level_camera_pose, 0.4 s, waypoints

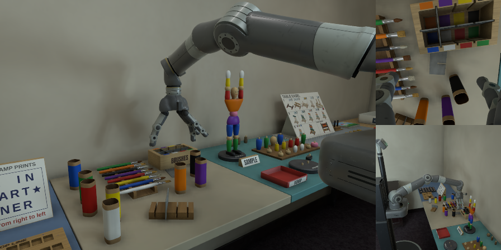R -54 261 1022, 0 100 0, 91 0 42, 148, tips 0 -87 177, 30 121 161, 0 84 179, -30 125 157. Base. Camera 403, 0 20 98, 100 0 0
R486565506500600500591500542148t500500500i500500500m500500500r500500500 B500500500

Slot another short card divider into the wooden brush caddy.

R486568506500600500591500542118t500513499i500504496m500482499r500499500
